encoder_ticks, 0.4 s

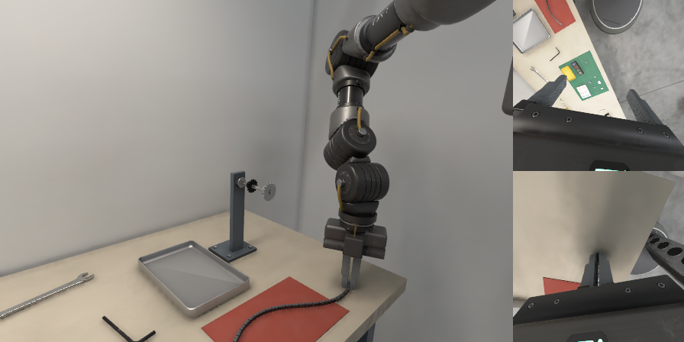R joints 7 83 -85 126 -17 -42 37, 117 -445 12, 0 0 -100, -90 44 0, 5. L joints 139 -15 -122 90 -42 48 -158, 449 -82 446, 0 0 -100, 0 100 0, 110. Torso joints 854. Camera 365 65 362, -10 -97 -23, -100 9 3
2133,2993,1085,3484,1853,1569,2472,5,3634,1879,662,3067,1571,2589,247,110,854

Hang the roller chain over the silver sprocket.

2138,3019,1090,3512,1839,1570,2507,0,3634,1880,662,3068,1571,2589,248,110,854
